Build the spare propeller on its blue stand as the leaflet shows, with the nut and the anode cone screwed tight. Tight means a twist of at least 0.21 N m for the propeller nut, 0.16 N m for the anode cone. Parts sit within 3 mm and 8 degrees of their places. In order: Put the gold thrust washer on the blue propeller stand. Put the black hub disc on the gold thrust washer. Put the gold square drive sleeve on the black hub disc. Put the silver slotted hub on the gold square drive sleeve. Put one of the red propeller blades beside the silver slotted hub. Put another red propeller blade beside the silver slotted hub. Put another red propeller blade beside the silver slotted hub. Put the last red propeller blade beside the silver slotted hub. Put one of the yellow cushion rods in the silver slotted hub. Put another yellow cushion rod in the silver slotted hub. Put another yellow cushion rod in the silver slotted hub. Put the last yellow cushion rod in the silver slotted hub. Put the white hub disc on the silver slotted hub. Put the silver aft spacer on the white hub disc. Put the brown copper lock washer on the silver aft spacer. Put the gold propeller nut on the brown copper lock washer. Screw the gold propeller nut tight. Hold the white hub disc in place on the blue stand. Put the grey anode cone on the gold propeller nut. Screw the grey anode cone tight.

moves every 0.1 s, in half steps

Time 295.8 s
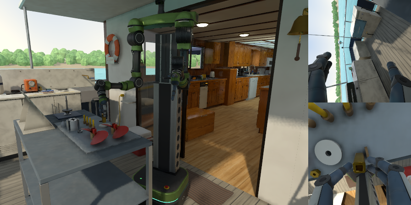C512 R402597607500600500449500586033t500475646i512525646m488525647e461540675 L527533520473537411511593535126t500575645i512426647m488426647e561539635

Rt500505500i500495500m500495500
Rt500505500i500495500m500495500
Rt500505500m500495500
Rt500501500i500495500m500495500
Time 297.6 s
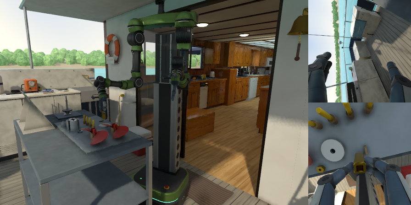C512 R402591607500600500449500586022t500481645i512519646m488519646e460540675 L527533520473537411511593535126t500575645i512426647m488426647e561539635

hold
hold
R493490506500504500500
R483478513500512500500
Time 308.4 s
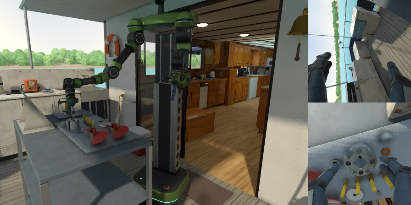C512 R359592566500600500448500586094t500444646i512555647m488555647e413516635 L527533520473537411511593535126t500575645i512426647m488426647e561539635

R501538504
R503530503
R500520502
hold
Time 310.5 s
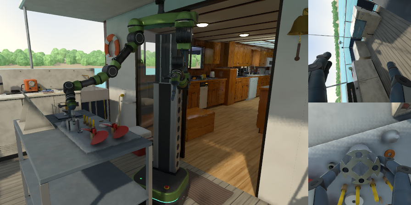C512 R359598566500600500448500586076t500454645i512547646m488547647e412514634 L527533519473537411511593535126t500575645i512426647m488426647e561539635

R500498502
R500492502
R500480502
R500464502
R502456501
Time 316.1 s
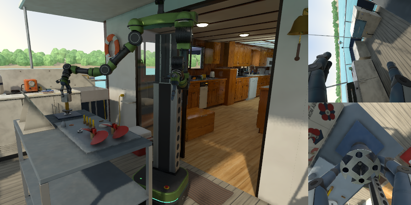C512 R306567661500600501510499600076t500454645i512547646m488547647e394512677 L526533520473537411511593535126t500575645i512426647m488426647e561539635

hold
R502496500
R502498500
R502502500
R502506500500498500500
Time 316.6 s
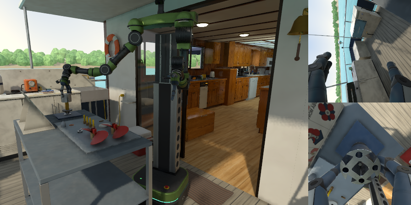C512 R306567661500600501510499600076t500454645i512547646m488547647e394512677 L526533520473537411511593535126t500575645i512426647m488426647e561539635

R502510500
R502510500
R502510500
R502510501
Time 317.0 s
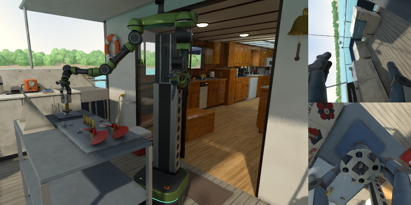C512 R306569660500600501509499600076t500454645i512547646m488547647e394511677 L526533520473537411511593535126t500575645i512426647m488426647e561539635

R504510501
R502510501
R502510501
R502510501
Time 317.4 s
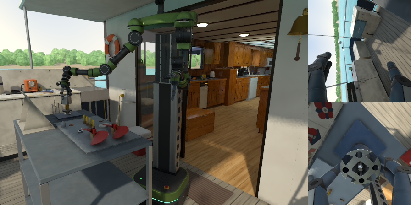C512 R305572660500600501509499600076t500454645i512547646m488547647e394511677 L526533520473537411511593535126t500575645i512426647m488426647e561539635

R504510501
R504510499
R502510500
R502510500
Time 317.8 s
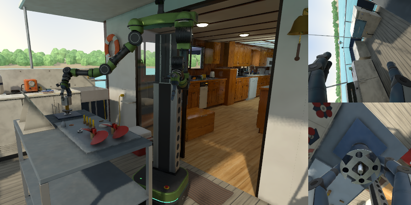C512 R306574660500600501509499600076t500454645i512547646m488547647e394511677 L526533520473537411511593535126t500575645i512426647m488426647e561539635

R502510501
R502510501
R502510501
R502510501
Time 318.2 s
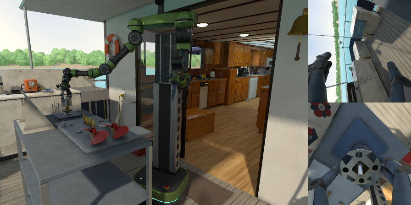C512 R306577660500600501509499600076t500454645i512547646m488547647e393511677 L526533520473537411511593535126t500575645i512426647m488426647e561539635

R504510499
R502508500
R502508500
R502510501
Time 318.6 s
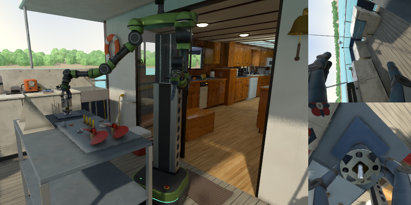C512 R306579660500600501509499600076t500454645i512547646m488547647e393511677 L526533520473537411511593535126t500575645i512426647m488426647e561539635

R502510501
R502510501
R502510501
R504510501
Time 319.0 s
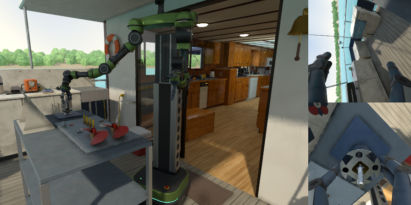C512 R306581660500600501509499600076t500454645i512547646m488547647e392510677 L526533520473537411511593535126t500575645i512426647m488426647e561539635

R504510501
R504510499
R502510500
R502510500
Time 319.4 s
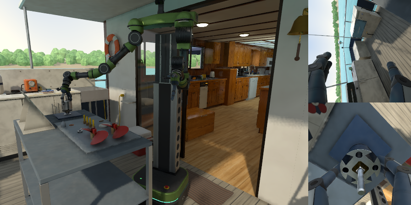C512 R306584660500600501509499600076t500454645i512547646m488547647e392510677 L526533520473537411511593535126t500575645i512426647m488426647e561539635

R502510501
hold
hold
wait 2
R502500500t500515499i500487499m500488499
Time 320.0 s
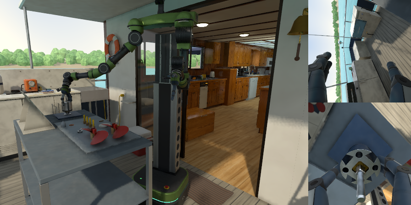C512 R306585661500600501509499600076t500454645i512547646m488547647e392509677 L526533520473537411511593535126t500575645i512426647m488426647e561539635

Rt500499500i500500501m500500501
Rt500499500i500502500m500502500
Rt500497500i500503500m500502500
Rt500497500i500503500m500503500
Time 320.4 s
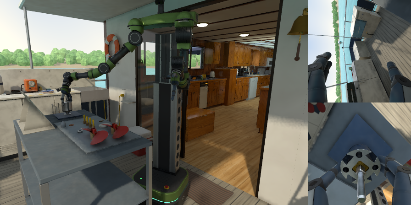C512 R306585660500600501509499600081t500452645i512550647m488550647e391509677 L526533520473537411511593535126t500575645i512426647m488426647e561539635

Rt500491500i500507500m500507500
Ri500505500
Rt500495501m500503500
hold
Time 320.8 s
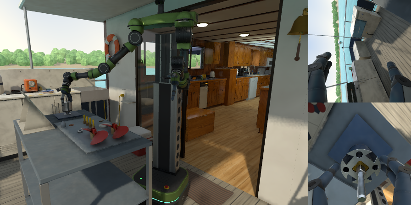C512 R306585660500600501509499600095t500443645i512555647m488555647e391509677 L526533520473537411511593535126t500575645i512426647m488426647e561539635

hold
R502496501
R502486501
R502466501
R502442501
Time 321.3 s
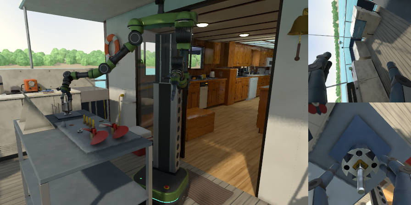C512 R306583660500600501509499600095t500444646i512555647m488555647e392510677 L526533520473537411511593535126t500575645i512426647m488426647e561539635

R502422500
R502406500
R502412500
R502430501
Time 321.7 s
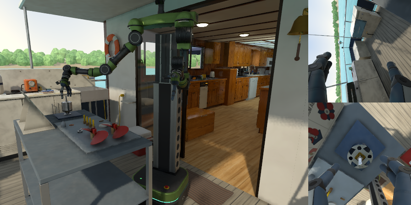C512 R306569660499600501509499600095t500444646i512555647m488555647e394512677 L526533520473537411511593535126t500575645i512426647m488426647e561539635

R502456501
hold
hold
hold
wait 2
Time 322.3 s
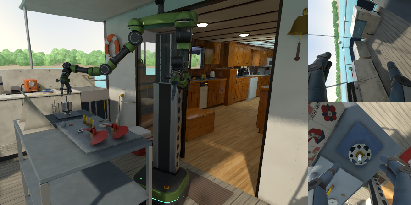C512 R306564660500600501509499600095t500444646i512555647m488555647e394511677 L526533520473537411511593535126t500575645i512426647m488426647e561539635

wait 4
R500490500
R500478500
R500470500
R502472501
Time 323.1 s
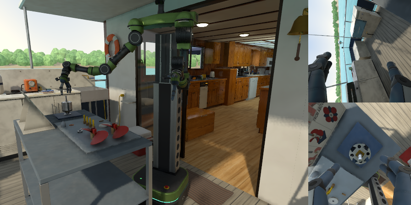C512 R305561660500600501509499600095t500444646i512555647m488555647e393511677 L526533520473537411511593535126t500575645i512426647m488426647e561539635

hold
R502492501
hold
hold
hold
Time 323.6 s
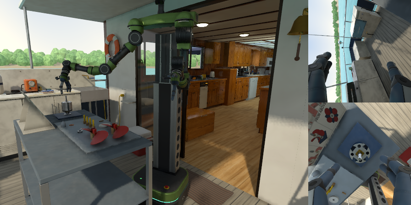C512 R305559661500600501509499600095t500444646i512555647m488555647e393511677 L526533520473537411511593535126t500575645i512426647m488426647e561539635

B501502501
B503507502
B507514505
B510522507
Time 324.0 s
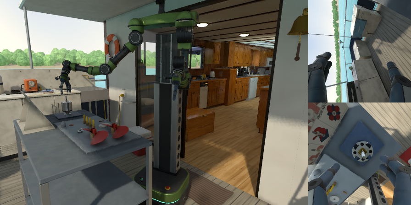C512 R307559658500600500508500600095t500444646i512555647m488555647e395511674 L529532518474537411511593535126t500575645i512426647m488426647e563539633

B514531510
B517538512
B520544515
B522550517
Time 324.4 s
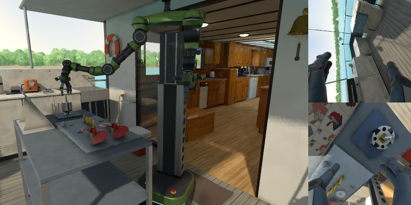C512 R319559633500600501504499600095t500444646i512555647m488555647e404511656 L546533503477537410509593536126t500575645i512426647m488426647e574539621

B524556518
B526560519
B528563521
B529566522
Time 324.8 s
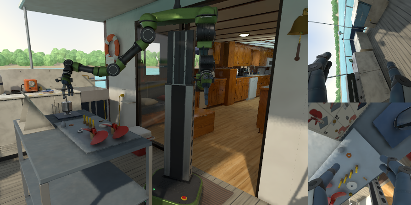C512 R338559600500600501499499600095t500444646i512555647m488555647e421511629 L572533483483537409507593536126t500575645i512426647m488426647e592539604

B530568522
B530569522
B530569523
B530568523
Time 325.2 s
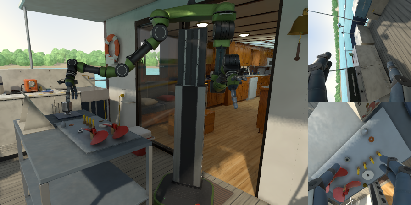C512 R361559564500600501492499600095t500444646i512555647m488555647e442511599 L603533463488537408505593536126t500575645i512426647m488426647e615539584

B529566522
B528563520
B526559519
B524553518
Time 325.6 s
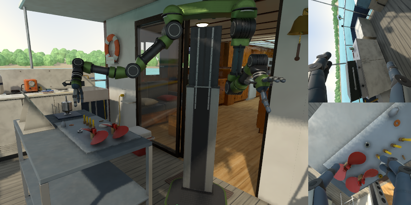C512 R382559537499600501487499599095t500444646i512555647m488555647e464511572 L628533447493537407503593537126t500575645i512426647m488426647e637539567

B521548516
B518542514
B516535511
B513527509
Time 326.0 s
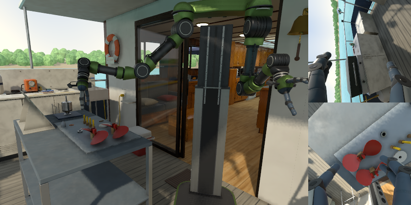C512 R399559516499600501483499599095t500444646i512555647m488555647e479511554 L649533436497537407501593537126t500575645i512426647m488426647e653539557

B509520507
B505512504
hold
hold
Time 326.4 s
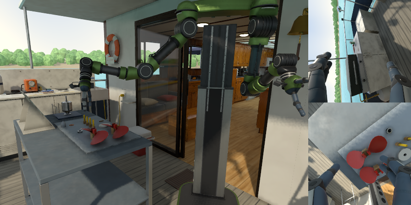C512 R405559509499600501482499598095t500444646i512555647m488555647e485511549 L656533433498537407501593537126t500575645i512426647m488426647e658539554

hold
hold
hold
hold
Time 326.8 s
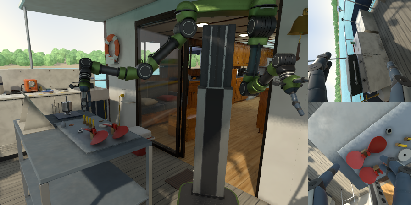C512 R404559510499600501482499598095t500444646i512555647m488555647e484511549 L655533433498537407501593537126t500575645i512426647m488426647e658539554

hold
hold
R503506503499506502500i500499500
R506514507499516504500t500509500i500490500m500491500
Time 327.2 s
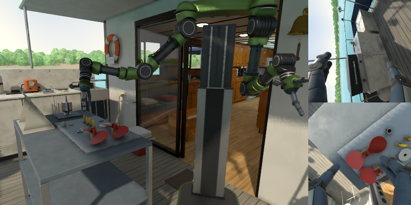C512 R404559510499600500483499599094t500444646i512555647m488555647e485511549 L655533433498537407501593537126t500575645i512426647m488426647e658539554

R510530514499534511500t500510500i500488500m500489500
R513546519500550516500t500510500i500488500m500489500
R514560523502562522500t500510500i500488500m500489500
R517566525502570524500t500511500i500488500m500489500
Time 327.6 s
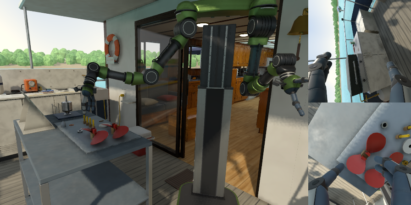C512 R406567513491600502511499599067t500456646i512540647m488542647e494519551 L655533433498537407501593537126t500575645i512426647m488426647e658539554

R517570525504574526500t500511500i500488500m500488500
R517570525506574525500t500512500i500488500m500488500
R517570525510574524500t500512500i500488500m500487500
R516566523512570522500t500512500i500495500m500489500
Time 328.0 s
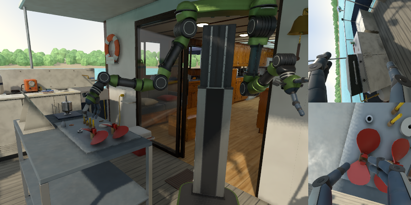C512 R408578517481597512551499586039t500471646i512526647m488527647e508529553 L655533433498537407501593537126t500575645i512426647m488426647e658539554

R513558519513562519500t500506500i500494500m500494500
R510548516512550515500t500504499i500497499m500497499
R507536511509536512500t500508497i500491498m500493498
R504524507506524509500t500502500i500498500m500499500
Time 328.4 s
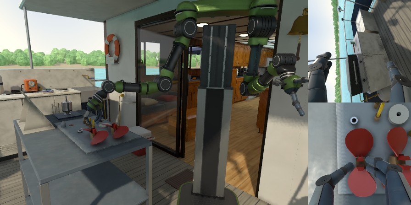C512 R409585519478595523571500570028t500477645i512522646m488522646e514531551 L655533433498537407501593537126t500575645i512426647m488426647e658539554

hold
Rt500497501
Rm500501500
Ri500501500
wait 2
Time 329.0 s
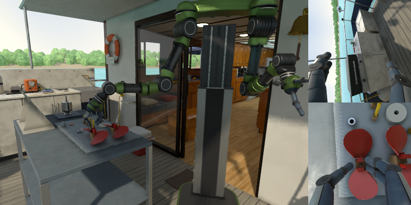C512 R409586520477594526575500566028t500477645i512522647m488522647e515531551 L655533433498537407501593537126t500575645i512426647m488426647e658539554

R499512504
R498522507
R494534510500502498500
R494540508
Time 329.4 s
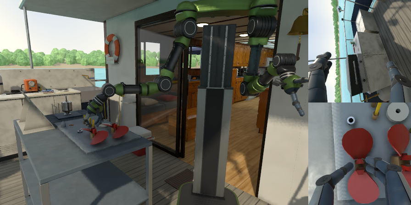C512 R409590521478594526575500566028t500477645i512522647m488522647e514531551 L655533433498537407501593537126t500575645i512426647m488426647e658539554

R495540505
R499538504
R500530502
R502522501
